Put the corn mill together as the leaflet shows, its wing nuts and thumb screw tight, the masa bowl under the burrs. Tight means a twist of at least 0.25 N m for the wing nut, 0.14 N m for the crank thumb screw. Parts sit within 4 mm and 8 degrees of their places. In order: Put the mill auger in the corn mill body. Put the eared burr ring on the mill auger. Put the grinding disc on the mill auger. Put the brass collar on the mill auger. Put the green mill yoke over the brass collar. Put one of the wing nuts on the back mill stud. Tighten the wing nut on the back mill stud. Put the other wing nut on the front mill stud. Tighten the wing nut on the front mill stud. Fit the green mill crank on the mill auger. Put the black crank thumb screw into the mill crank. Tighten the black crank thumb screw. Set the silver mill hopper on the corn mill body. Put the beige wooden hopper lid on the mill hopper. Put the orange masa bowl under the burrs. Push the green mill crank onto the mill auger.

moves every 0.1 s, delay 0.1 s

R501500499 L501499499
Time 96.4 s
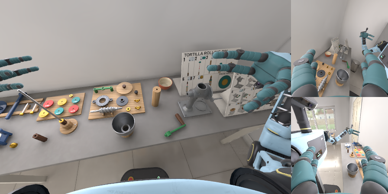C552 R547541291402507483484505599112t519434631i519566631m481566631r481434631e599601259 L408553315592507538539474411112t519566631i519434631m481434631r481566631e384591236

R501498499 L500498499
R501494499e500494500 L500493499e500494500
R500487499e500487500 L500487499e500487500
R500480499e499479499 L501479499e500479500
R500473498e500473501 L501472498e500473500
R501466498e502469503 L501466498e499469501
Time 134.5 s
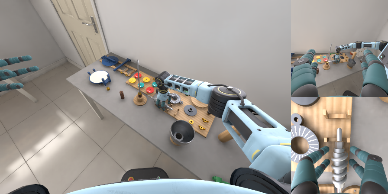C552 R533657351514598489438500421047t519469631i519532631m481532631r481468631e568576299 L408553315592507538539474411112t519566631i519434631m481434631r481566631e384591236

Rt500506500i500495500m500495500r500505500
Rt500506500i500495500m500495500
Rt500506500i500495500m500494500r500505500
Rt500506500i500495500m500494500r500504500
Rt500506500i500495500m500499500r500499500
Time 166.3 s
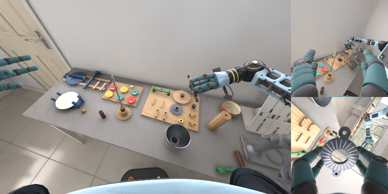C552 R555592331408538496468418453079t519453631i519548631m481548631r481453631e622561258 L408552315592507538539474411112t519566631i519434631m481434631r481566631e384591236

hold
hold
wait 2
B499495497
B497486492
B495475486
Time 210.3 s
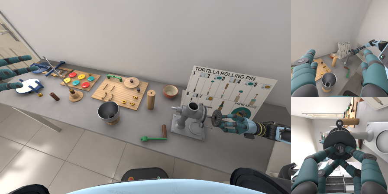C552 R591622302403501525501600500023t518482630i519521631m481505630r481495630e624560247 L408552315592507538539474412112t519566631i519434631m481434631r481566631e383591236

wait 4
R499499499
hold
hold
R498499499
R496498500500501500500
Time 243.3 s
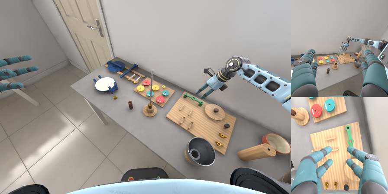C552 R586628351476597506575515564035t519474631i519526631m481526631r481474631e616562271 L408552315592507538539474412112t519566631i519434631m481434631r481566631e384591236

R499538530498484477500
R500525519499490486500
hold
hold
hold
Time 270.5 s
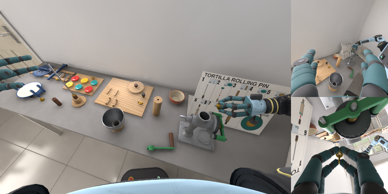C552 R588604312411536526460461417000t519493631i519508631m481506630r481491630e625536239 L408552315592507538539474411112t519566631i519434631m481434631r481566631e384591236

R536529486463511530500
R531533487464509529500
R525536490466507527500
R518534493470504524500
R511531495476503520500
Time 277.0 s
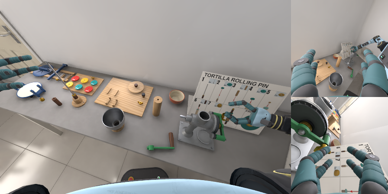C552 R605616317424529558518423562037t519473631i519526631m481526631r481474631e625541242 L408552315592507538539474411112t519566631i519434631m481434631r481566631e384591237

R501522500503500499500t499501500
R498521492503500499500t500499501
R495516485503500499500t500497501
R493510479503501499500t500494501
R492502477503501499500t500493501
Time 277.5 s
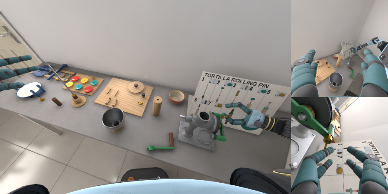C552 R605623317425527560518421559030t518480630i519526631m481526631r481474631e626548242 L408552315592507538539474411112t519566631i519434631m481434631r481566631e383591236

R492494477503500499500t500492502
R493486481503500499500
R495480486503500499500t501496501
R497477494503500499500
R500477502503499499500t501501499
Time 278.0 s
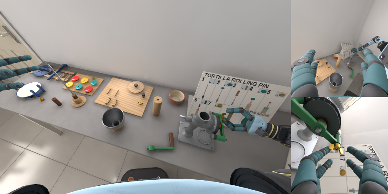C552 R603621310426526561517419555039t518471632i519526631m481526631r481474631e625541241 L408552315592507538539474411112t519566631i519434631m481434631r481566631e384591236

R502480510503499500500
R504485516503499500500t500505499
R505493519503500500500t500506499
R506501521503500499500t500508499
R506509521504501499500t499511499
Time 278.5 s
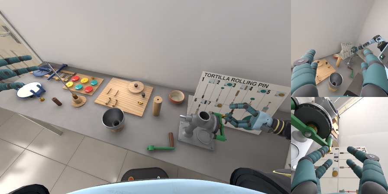C552 R603614313425525561515416553044t520466632i519526631m481526631r481474631e625538241 L408552315592507538539474411112t519566631i519434631m481434631r481566631e384591237

R505518518t498507499
R503521508503501499500
R500522499503501499500t499499500
R497519489503501499500t499497501
R494515483503501499500t500495501
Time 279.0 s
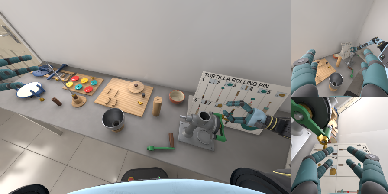C552 R605620318425523562515414549030t518479630i519526631m481526631r481474631e626546242 L408552315592507538539474412112t519566631i519434631m481434631r481566631e384591236

R493509479503500498500t500493502
R492501478503500499500t500492502
R492493478503500499500t500493501
R493485481503500499500t500495501
R496480487503500499500
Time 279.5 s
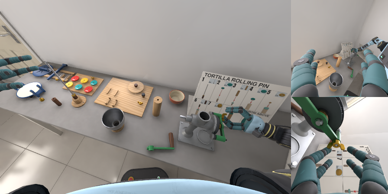C552 R603623312426522564514412546037t518473631i519526631m481526631r481474631e625545241 L408552315592507538539474412112t519566631i519434631m481434631r481566631e383591236

R498477495503500499500t501500500
R500478503503499500500t501502499
R503481511503499500500t501504499
R504486516503499500500t501506499
R505493520503500499500t500507499
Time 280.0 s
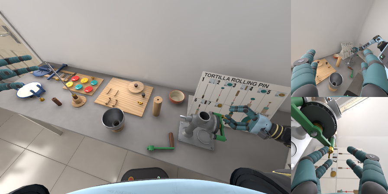C552 R602615310426520564513410542042t519468632i519526631m481526631r481474631e625538240 L408552315592507538539474411112t519566631i519434631m481434631r481566631e384591236

R505501521503501499500t500509499
R505510520503501499500t499508499
R504516516504501499500t499508499
R502522513t497509499
R501525509504502498500
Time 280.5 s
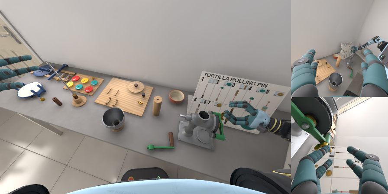C552 R604615316425519563511409540037t522473631i519526631m481526631r481474631e626543244 L408552316592507538539475411112t519566631i519434631m481434631r481566631e384591239

R499525504505503498500t495503500
R497520498505503498500t495497502
R493509487505502499500t497497502
R492498477504501499500t499496501
R493489476504501499500t501496500
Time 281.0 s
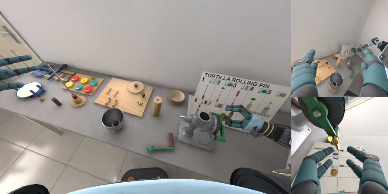C552 R603623314426517565511407536031t517478631i519526631m481526631r481474631e625548241 L408552315592507538539474412112t519566631i519434631m481434631r481566631e383591235

R495485481503500499500
R497486489502500499500t501498500
R498490495502497500500
R498494497503494501500
R498500498505489502500t501502500
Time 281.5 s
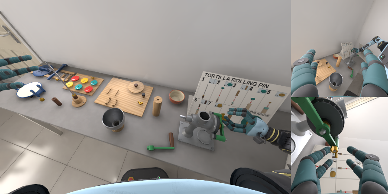C552 R601619308427516566509406532038t518472631i519526631m481526631r481474631e625542241 L408552315592507538539474412112t519566631i519434631m481434631r481566631e384591236

R497505499507483503500t501503500
R497508501509479504500
R497510502510475504500
R497511502509476504500
R497510501508478503500
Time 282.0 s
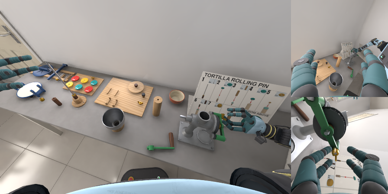C552 R600620308413507549507403525035t519474631i519526631m481526631r481474631e626554243 L408552315592507538539474411112t519566631i519434631m481434631r481566631e384591237

R497507500506484502500t499499500
hold
hold
hold
hold
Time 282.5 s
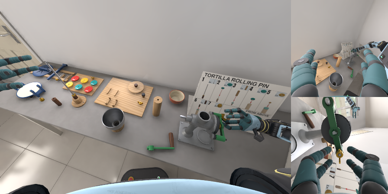C552 R599623308405501530505402518036t518474631i519526631m481526631r481474631e623567247 L408552315592507538539474411112t519566631i519434631m481434631r481566631e384591236

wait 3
R499500499
hold
hold
R504499498
R508499497503500500500
R510499497515499496500
R508500497531499493500
R506500498543500489500
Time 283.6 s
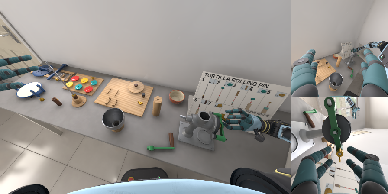C552 R601623308405501530504401514036t518474631i519526631m481526631r481474631e623568247 L408552315592507538539474411112t519566631i519434631m481434631r481566631e384591236

R503500498548500487500
R501500498550500485500
R500499499550500485500
R499499499550500485500
R499499500550500485500
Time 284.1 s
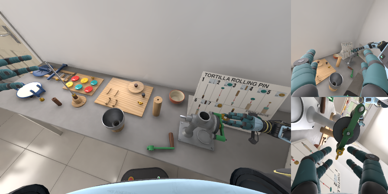C552 R602623307405500530486412455036t518474631i519526631m481526631r481474631e623569247 L408552315592507538539474411112t519566631i519434631m481434631r481566631e384591236

R499499499551501485500
R500499499551501485500
R500499499551500485500
R500499499550500485500
R500500499550500485500
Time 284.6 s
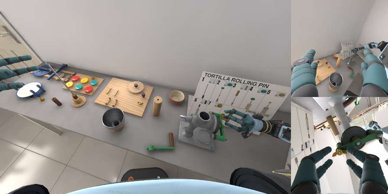C552 R602623308405500530472465411036t518474631i519526631m481526631r481474631e623570246 L408552315592507538539474411112t519566631i519434631m481434631r481566631e384591236

R500500499550500486500
R500500499551500486500e499500502
R499499499551500485500
R499499500551501485500
R499499499550501485500
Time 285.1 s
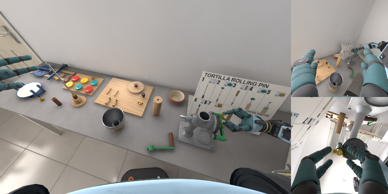C552 R602623308404499530472536411036t518474631i519526631m481526631r481474631e623570246 L408552315592507538539474411112t519566631i519434631m481434631r481566631e384591236

R500500499550500485500
R500499499550500485500
R500500499551500485500
R499499499548500486500
R496499500535500490500
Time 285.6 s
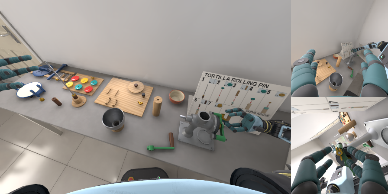C552 R602622308405500530486588455036t518474631i519526631m481526631r481474631e623570246 L408552315592507538539474411112t519566631i519434631m481434631r481566631e384591236

R492499501520500495500
R490499502508500498500
R490499502
hold
hold
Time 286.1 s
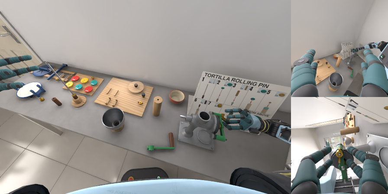C552 R599622308405500530495599484036t518474631i519526631m481526631r481474631e623570245 L408552315592507538539474411112t519566631i519434631m481434631r481566631e384591236

hold
hold
Rt500506500i500495500m500495500r500505500
hold
Rt500506500r500505500
Rt500506500i500495500m500496500r500505500
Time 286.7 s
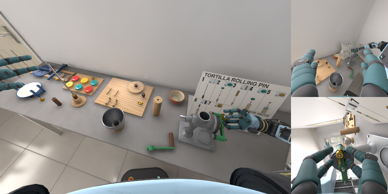C552 R599622309405500530495599484027t518479631i519522631m481522631r481478631e623569245 L408552315592507538539474411112t519566631i519434631m481434631r481566631e384591236

Rt500506500i500495500m500496500r500505500
Rt500506500m500496500r500505500
Rt500506500i500495500m500496500r500505500
Rt500506500i500495500m500496500r500505500
Rt500506500m500496500r500505500
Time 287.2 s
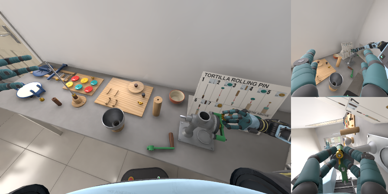C552 R599622309405500530495599484012t518488631i519516631m481517631r481485631e623569245 L408552315592507538539474411112t519566631i519434631m481434631r481566631e384591236

Rt500506500i500495500m500496500r500505500
Rt500506500i500495500m500496500r500505500
Rt500500499m500496500r500505500
Ri500495500m500496500r500505500
R499501499498500501500i500501500m500496500r500501500
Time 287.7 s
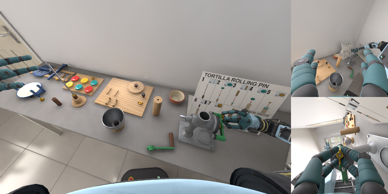C552 R599622309405500530495599484002t518492632i519510631m481511631r481491631e623569245 L408552315592507538539474411112t519566631i519434631m481434631r481566631e384591236

R499500499494500502500i500501500m500496501
R499500499487500504500m500498500r500500499
R500499499481500506500t500510495i500484493m500487493r500517492
R500499500474500507500t500519490i500471484m500474484r500529483
R500500499470500509500t501525485i500465475m500465474r500537473
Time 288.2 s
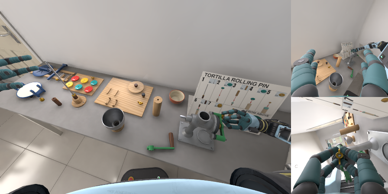C552 R599622309405499530490595471000t518492630i519507630m481508631r481493631e623569245 L408552315592507538539474411112t519566631i519434631m481434631r481566631e384591236

R500500499467500509500i500467476r500535474
R500500499465500510500r500534475
R500500499465500510500t500523486
R500500499465500510500
R501500499465500510500
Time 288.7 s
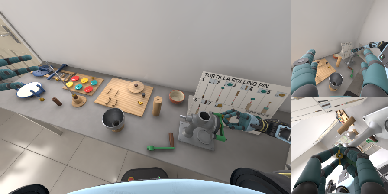C552 R599622309405500530478570432000t518493630i519506630m481508631r481494631e623569246 L408552315592507538539474411112t519566631i519434631m481434631r481566631e384591236

R501500499465500510500
R501500499465500510500
R501500499465500511500
R501500499465500511500
R501500499465500511500
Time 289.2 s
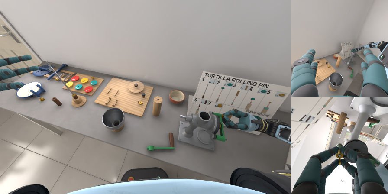C552 R599622309405500530471528408000t518493630i519506630m481508631r481494631e623569246 L408552315592507538539474411112t519566631i519434631m481434631r481566631e384591236

R500500499465499510500
R500500499465499510500
R501500499465499510500
R501500499465500510500m500465473
R501500499465500510500
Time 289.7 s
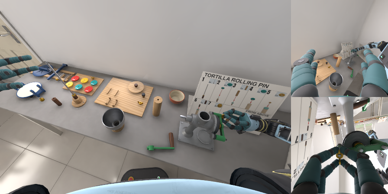C552 R599622309404500530471478407000t518493630i519506630m481508631r481494631e623569246 L408552315592507538539474411112t519566631i519434631m481434631r481566631e384591236

R501500499465500510500
R501500499465500510500
R501500499465500510500
R501500499465500510500
R501500499465500510500
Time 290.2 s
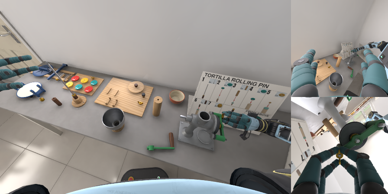C552 R599622309405500530477434428000t518493630i519506630m481508631r481494631e623568246 L408552315592507538539474411112t519566631i519434631m481434631r481566631e384591236

R501500499465500511500
R501500499465500511500
R501500499465500511500
R501500499465499510500
R501500499465499510500
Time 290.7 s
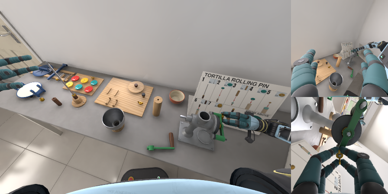C552 R599622309405499530490406467000t518493630i519506630m481508631r481494631e623568247 L408552315592507538539474411112t519566631i519434631m481434631r481566631e384591236

R501500499465499510500
R501500499466500510500
R501500499468500509500
R501500499477500507500
hold
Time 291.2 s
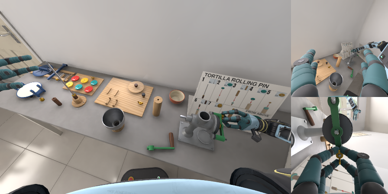C552 R599622309405500530504401513000t518493630i519506630m481508631r481494631e623568247 L408552315592507538539474411112t519566631i519434631m481434631r481566631e384591236

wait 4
Rt500512494i500482490m500480488r500519490
Rt500499500i500499500m500501500r500501500
Rt500498500i500502500m500502500r500498500
Rt500496500i500504500m500504500r500496500
Rt500490500i500510499m500510499r500488499
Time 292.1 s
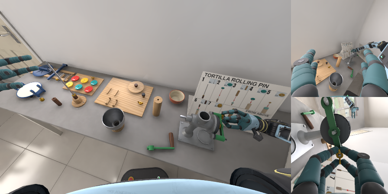C552 R599623309405500530507402520002t518491630i519509631m481510631r481492631e623568247 L408552315592507538539474411112t519566631i519434631m481434631r481566631e384591236

Rt500484500i500518499m500516499r500482499
Rt500488501i500514500m500512500r500486500
Ri500508501
hold
hold
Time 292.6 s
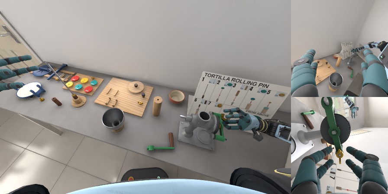C552 R599623309405500530507402520033t518476631i519524630m481524631r481476631e623568247 L408552315592507538539474411112t519566631i519434631m481434631r481566631e384591236

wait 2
R504499498
R508499497502500499500
R510499496515500495500
R509499496530500491500
R505499497542500487500
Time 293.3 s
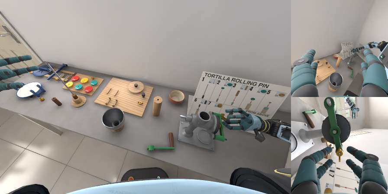C552 R601622308405500530504401513034t518475631i519525631m481525631r481475631e623568247 L408552315592507538539474411112t519566631i519434631m481434631r481566631e384591236

R503499498548500486500
R501500499550500485500
R500500499551500485500
R500500499551500485500
R500499499551500485500
